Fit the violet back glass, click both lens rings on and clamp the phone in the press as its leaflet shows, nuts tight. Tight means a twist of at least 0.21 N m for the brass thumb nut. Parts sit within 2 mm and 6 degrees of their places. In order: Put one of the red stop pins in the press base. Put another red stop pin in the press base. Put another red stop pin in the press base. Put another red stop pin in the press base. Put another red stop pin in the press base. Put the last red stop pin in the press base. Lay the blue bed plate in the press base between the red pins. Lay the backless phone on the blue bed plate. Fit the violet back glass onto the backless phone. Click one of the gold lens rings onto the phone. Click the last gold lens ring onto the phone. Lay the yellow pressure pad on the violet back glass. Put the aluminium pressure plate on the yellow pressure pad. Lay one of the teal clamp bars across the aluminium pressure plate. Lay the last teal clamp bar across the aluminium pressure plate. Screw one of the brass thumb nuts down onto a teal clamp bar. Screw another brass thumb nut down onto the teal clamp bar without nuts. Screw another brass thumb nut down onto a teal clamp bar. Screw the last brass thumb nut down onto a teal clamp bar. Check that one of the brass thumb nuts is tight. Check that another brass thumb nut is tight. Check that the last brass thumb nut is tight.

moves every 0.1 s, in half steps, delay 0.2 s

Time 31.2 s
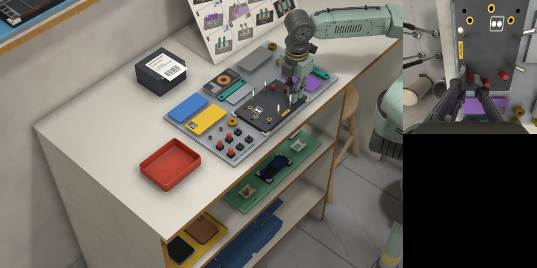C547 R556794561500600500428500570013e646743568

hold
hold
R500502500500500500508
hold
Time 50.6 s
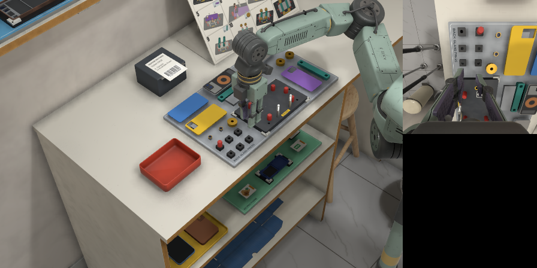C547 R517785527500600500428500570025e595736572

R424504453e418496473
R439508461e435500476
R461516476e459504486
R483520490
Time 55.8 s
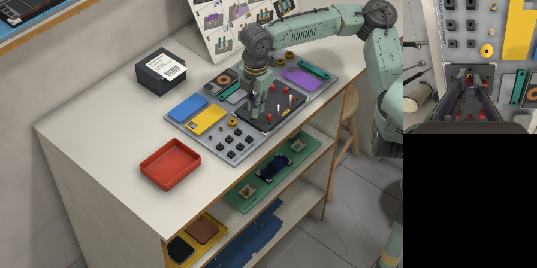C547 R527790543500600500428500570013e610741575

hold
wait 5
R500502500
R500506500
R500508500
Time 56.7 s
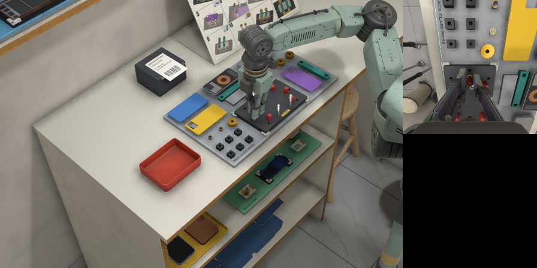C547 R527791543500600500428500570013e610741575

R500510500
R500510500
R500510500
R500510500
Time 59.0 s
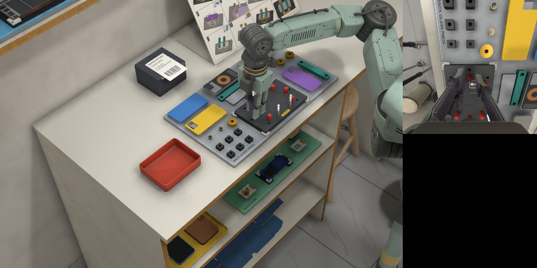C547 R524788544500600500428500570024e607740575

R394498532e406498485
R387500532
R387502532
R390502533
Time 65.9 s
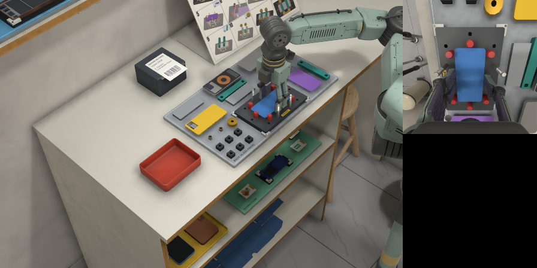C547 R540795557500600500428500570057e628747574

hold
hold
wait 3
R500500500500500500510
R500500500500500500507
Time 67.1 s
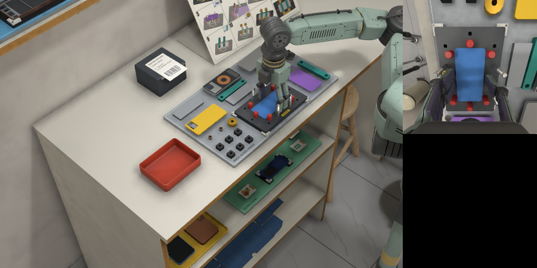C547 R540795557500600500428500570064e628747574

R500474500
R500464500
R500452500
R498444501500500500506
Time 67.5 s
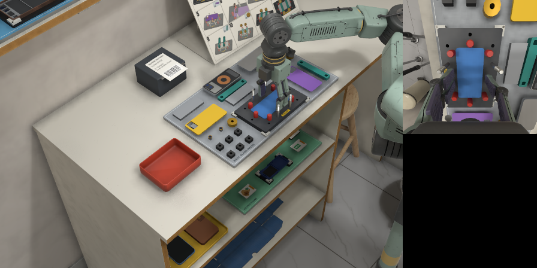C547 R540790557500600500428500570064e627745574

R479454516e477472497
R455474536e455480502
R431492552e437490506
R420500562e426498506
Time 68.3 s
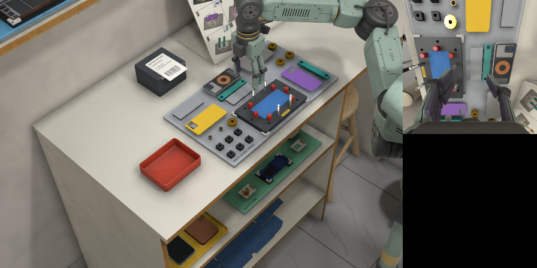C547 R518782573500600499428501570070e606740575

R437536550e439518496
R455544536e460522498
R476538519
R492528508
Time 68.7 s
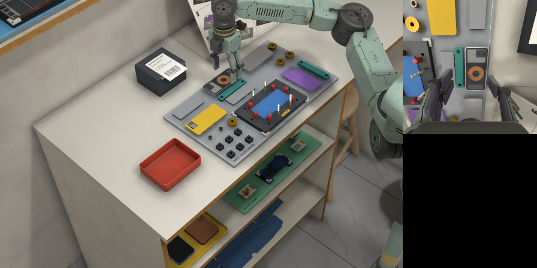C547 R506787582501600499428501570070e595742574

R498516501
R500508500
hold
hold
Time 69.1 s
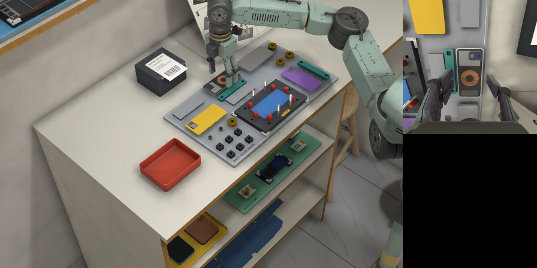C547 R504793584500600500428500570070e592746574

hold
R500510500
R499520498
R500520500
R500514500
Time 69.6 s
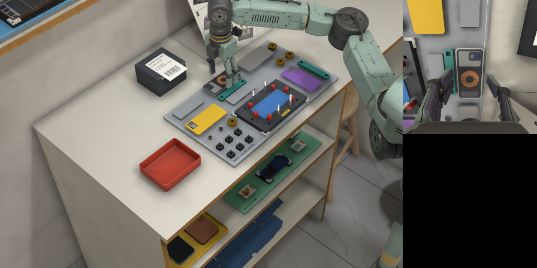C547 R504795584500600500428500570070e592747574

hold
hold
hold
R500500500500500500482
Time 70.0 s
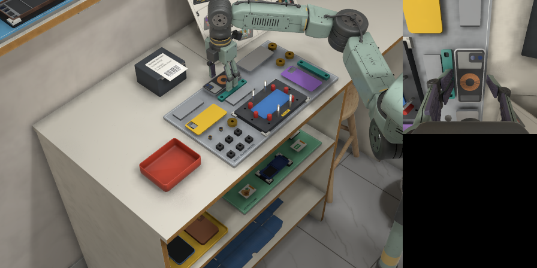C547 R504796584500600500428500570070e593748575

hold
hold
hold
hold
hold
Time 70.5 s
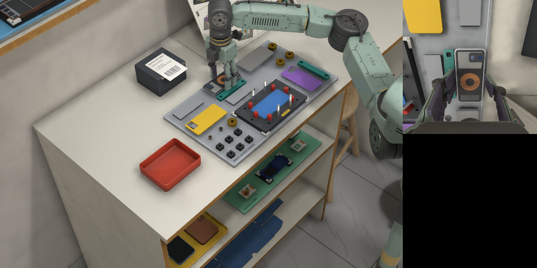C547 R504796584500600500428500570058e593748575

R500502500500500500494
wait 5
R500494500
R502482499
R506462495
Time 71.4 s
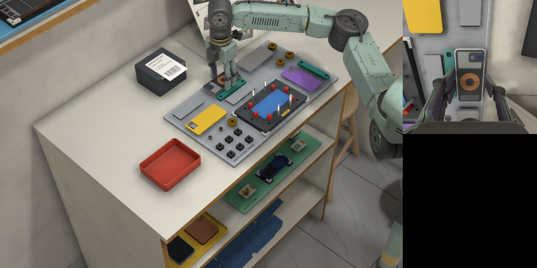C547 R504796584500600500428500570057e593748575

R515446489e509468496
R534438474e531460497
R554440459
R569454448
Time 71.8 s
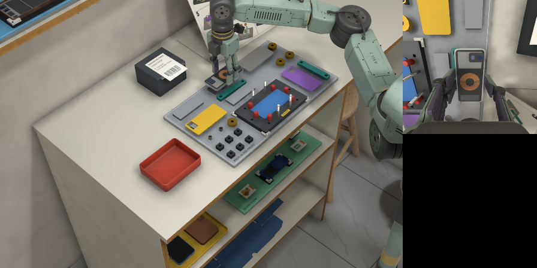C547 R506788582500600500428500570057e594744574

R577472442e571486501
R580488438e576490499
R583496437e575496497
R582508437e573504496
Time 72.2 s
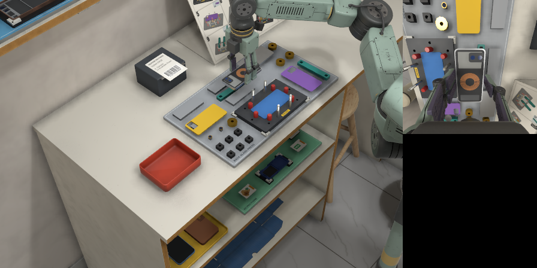C547 R523780570499600501428499570057e611739574

R573520443e566512497
R557534455e549520498
R536542473e532520499
R517538488e516520502
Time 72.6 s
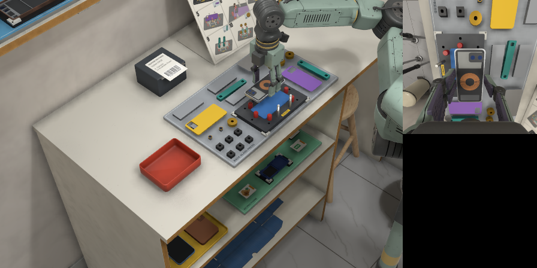C547 R538783558499600501428499570057e625741574

R505526496
R499512498
hold
R500500500
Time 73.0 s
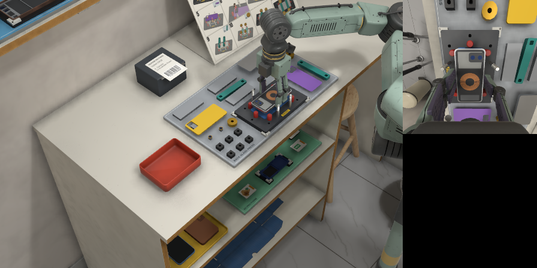C547 R540789556500600500428500570057e627744574

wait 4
R500500500
R500502500
R500506500
R500508500
R500510500
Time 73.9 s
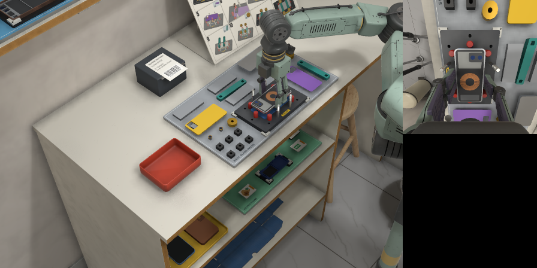C547 R540790556500600500428500570057e627744574

R500510500
R500510500
R500508500
R500508500
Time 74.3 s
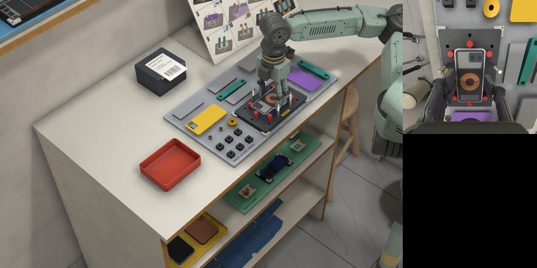C547 R540792557500600500428500570057e627745574

R500510500
R500508500
hold
hold
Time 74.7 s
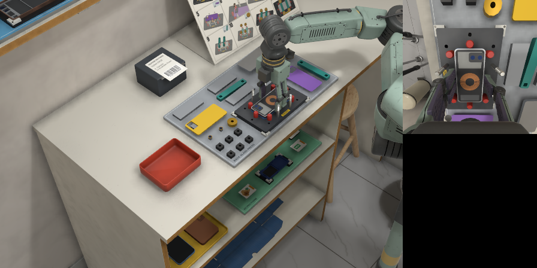C547 R540794557500600500428500570057e627746575

R500502500500500500510
R500502500500500500506
hold
hold
R500494500
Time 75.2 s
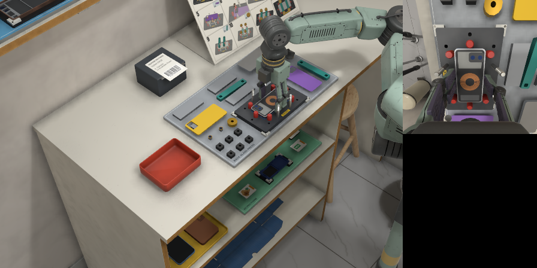C547 R540794557500600500428500570064e627747575

R500486500
R500478500
R500470500e498480496
R500460500e498474495
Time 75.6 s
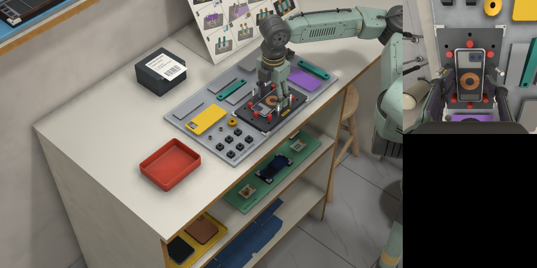C547 R540793557500600500428500570064e627746574

R500450500e498472495
R509454509500516500466
R526470528500544500500
R539486544500568500500e549480483
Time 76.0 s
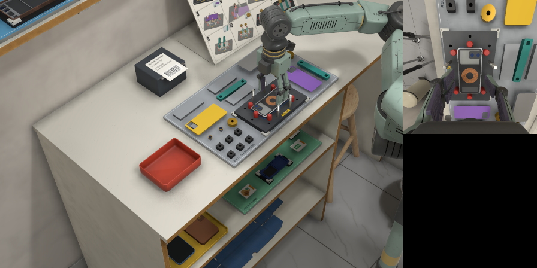C547 R540783557500600500429500570064e627740573

R544496550500578500500e554478478
R547500551500580500500e553480476
R547502551500580500500e551484477
R548506553500580500500e547486477
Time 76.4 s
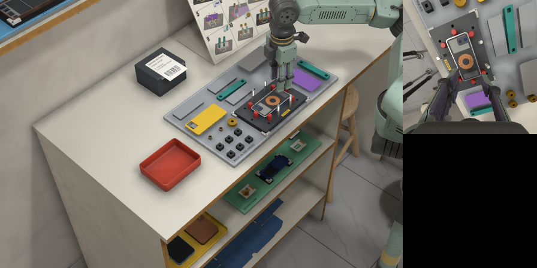C547 R548781566500600500470500595036e638736569

R545512552500580500500e542486477
R547518551500580500500
R547524551502580499500
R542532545502572499500e532500484
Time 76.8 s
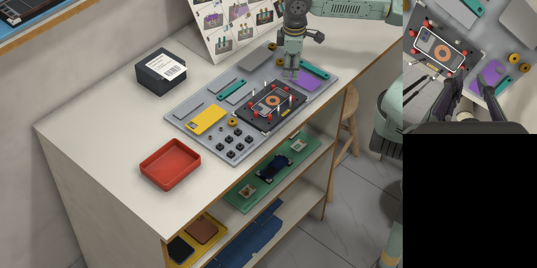C547 R557782577500600500528501596030e647734564

R530540533500554500500e523500488
R521540522500534500500
R509530509500514500500
R501518502
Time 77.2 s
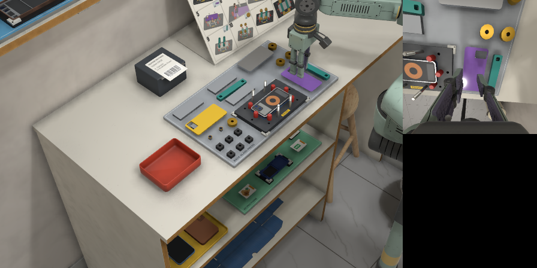C547 R565790585500600500568500573030e653734562

R500508500
hold
hold
hold
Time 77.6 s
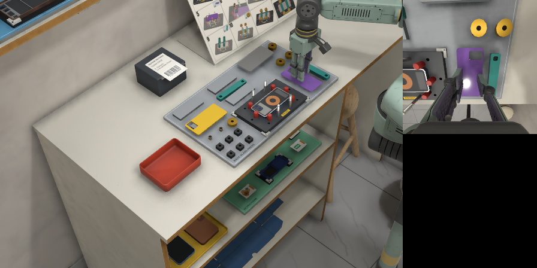C547 R566793586500600500570500571030e653736562

hold
R500508500500500500488
R499516503
R499516503
R500512500
R499508498
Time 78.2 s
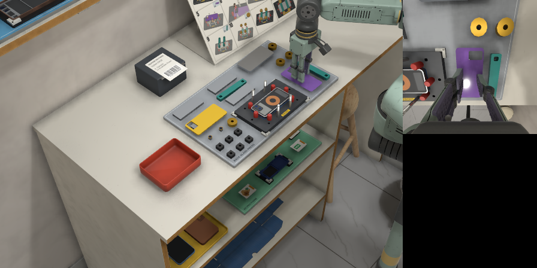C547 R566795586500600500570500571022e653737563

R499506498
R496504495
R492504492
R492504492
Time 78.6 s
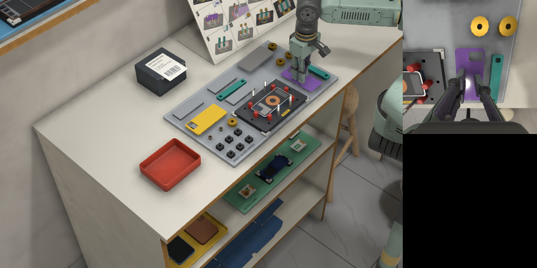C547 R565796586500600500570500571018e653737563

hold
R499498498
R500492500500500500540
R500488500500500500540
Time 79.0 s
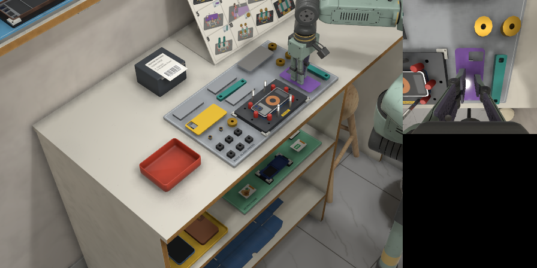C547 R564796585500600500570500571018e652737563

R500486500500500500540
R500490500500500500540
R500496500500500500534
hold
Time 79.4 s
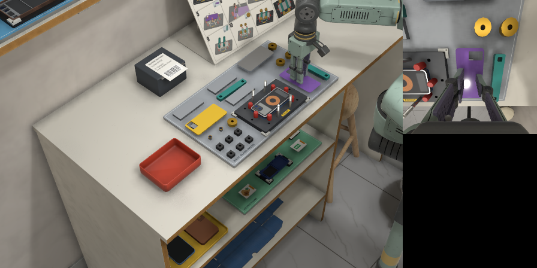C547 R564794585500600500570500571033e652736563

hold
hold
hold
hold
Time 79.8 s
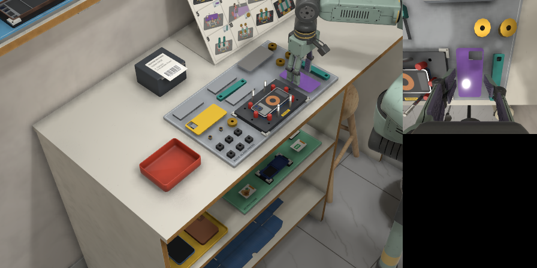C547 R564794585500600500570500571063e652736563

R498510501
R498520501e498500501
R500520500e498502501
R500512500
hold
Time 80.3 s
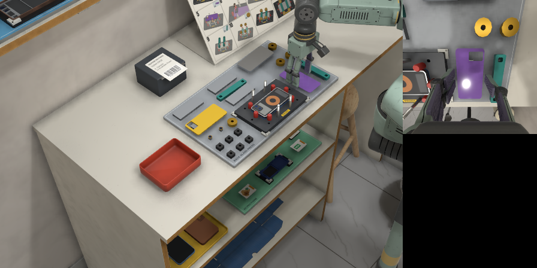C547 R564796585500600500570500571063e652737563

R500504500
hold
R500500500500500500491
hold
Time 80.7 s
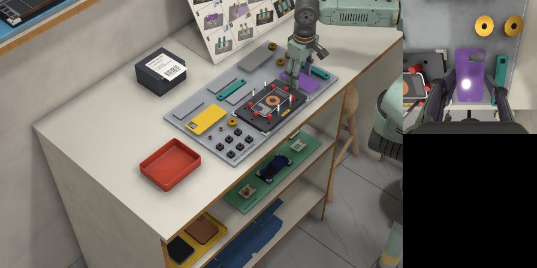C547 R564798585500600500570500571063e652737563

hold
hold
hold
hold
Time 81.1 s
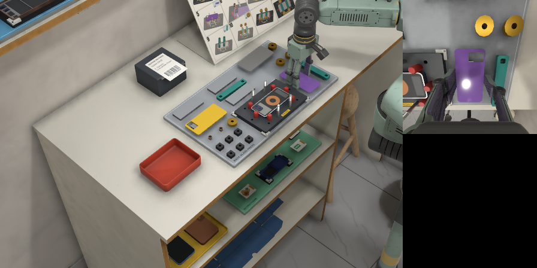C547 R564798585500600500570500571058e652737563

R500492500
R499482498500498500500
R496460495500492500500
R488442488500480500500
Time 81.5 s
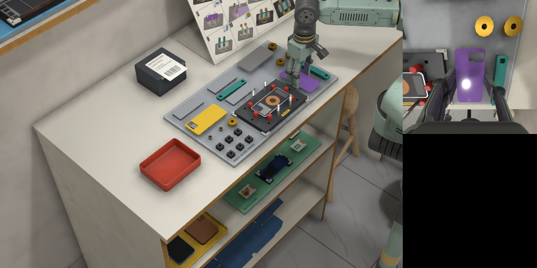C547 R564796585500600500570500572057e652737563

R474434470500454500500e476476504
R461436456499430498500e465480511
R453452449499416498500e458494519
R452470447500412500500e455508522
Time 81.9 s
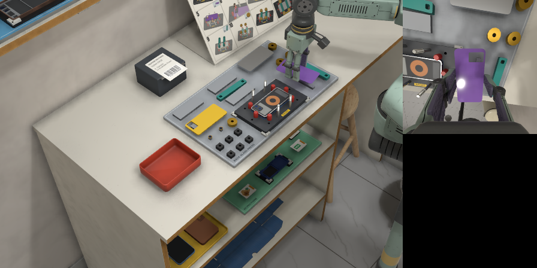C547 R559783579500600500545500589058e648733564

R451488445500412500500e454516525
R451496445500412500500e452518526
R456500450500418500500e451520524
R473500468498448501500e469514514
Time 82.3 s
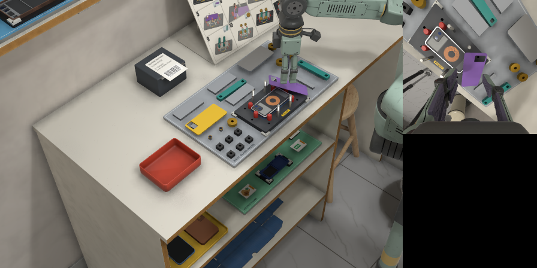C547 R549779568500600501484500599054e638735569

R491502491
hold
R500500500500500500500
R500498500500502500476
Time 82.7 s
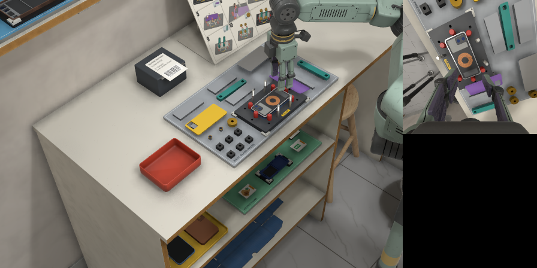C547 R546779564500600500461500592054e634737570

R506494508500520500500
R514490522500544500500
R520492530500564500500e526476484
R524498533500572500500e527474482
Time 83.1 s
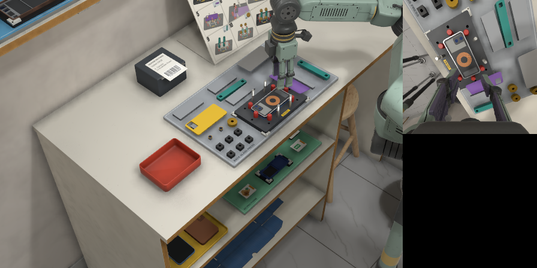C547 R547778566500600500476500597040e636735570

R524504535500576500500e529478481
R524510535500574500500e525482482
R523518536500574500500e524486485
R524528535502574499500e523490488
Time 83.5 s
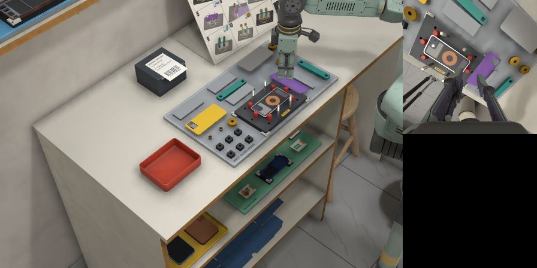C547 R552779573500600500529500596030e641731566

R519538529502562499500e518498492
R513546520500544500500e514506496
R507540510500524500500
R502528504
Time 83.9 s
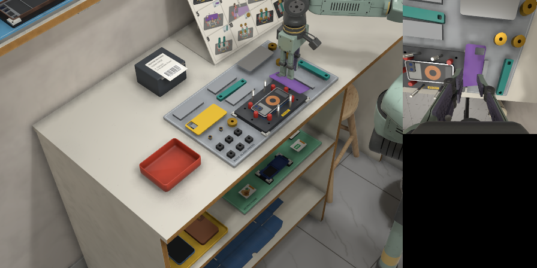C547 R556785579500600500565500576030e644730564

R500514500
R500506500
hold
hold
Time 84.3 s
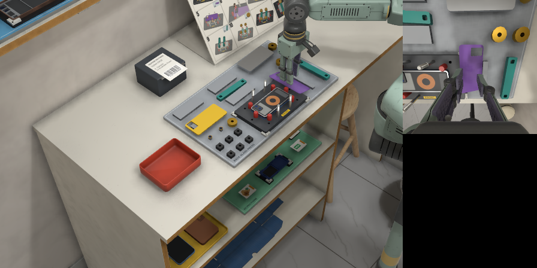C547 R556790580500600500570500572030e645732564

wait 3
R501506506
R501514513
R500516511
R501514506
R501510502
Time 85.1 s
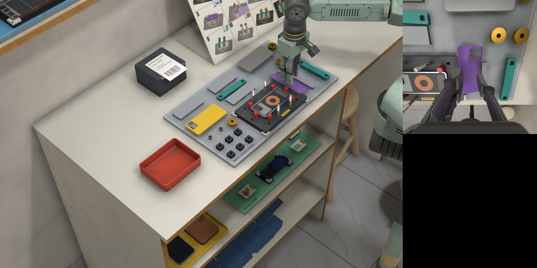C547 R557792581500600500570500572030e645733565

hold
R499504498
R497502497
R496502495
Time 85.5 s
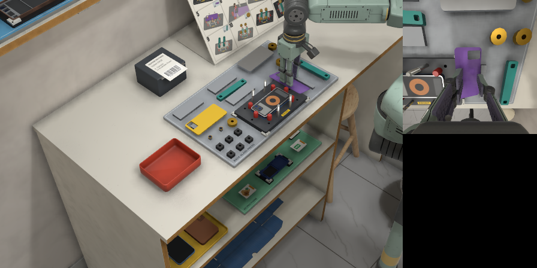C547 R557794582500600500570500572030e645734565

R496502495
R496504495
R496504495
R496504495
